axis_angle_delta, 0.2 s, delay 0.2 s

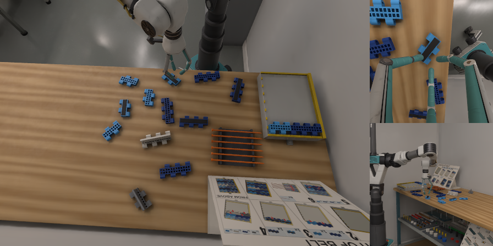R 212 -434 52, 1 -1 -100, -31 95 -1, 33, tips 0 -29 200, 17 10 199, -18 10 200. Base. Camera 610 -684 682, -27 20 -94, 60 80 0

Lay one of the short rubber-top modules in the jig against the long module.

position: -2.2 -1.6 -2.8; rotation: 0.00 0.03 -1.00 8.0; gripper: 3.4; thumb: 0.0 0.0 0.0; index: 0.0 0.0 0.0; middle: 0.0 0.0 0.0
base: 0.0 0.0 0.0
